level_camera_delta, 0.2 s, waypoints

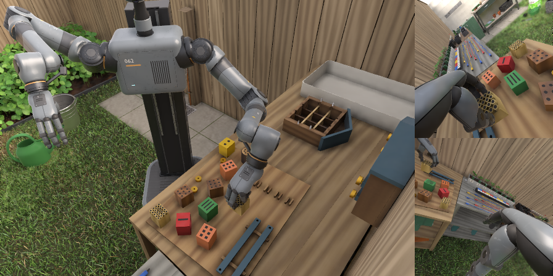R -518 623 727, 1 100 0, 37 0 -93, 96, tips 17 -13 122, 29 106 123, 6 107 125, -18 107 121. L 61 809 575, 0 100 1, 68 -1 74, 41, tips 17 -19 124, 26 -76 124, 6 -76 124, -13 -42 57. Base. Camera 946, -4 68 73, 100 5 0

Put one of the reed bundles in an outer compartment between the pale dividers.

R500500501t500500500 L521467527500487500485t505462487i498521495m500520494r500499499 B500500500
